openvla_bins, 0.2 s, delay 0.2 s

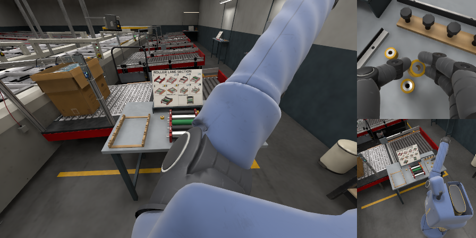R 412 -58 1042, -35 28 89, 90 -17 41, 17, tips 0 -21 175, 15 12 174, -15 25 178. Base. Head -74 37. Camera 653, 0 -80 -60

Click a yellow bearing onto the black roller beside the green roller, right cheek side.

103 141 111 91 130 174 0 128 132 126 128 125 127 128 124 126 128 128 128 128 128
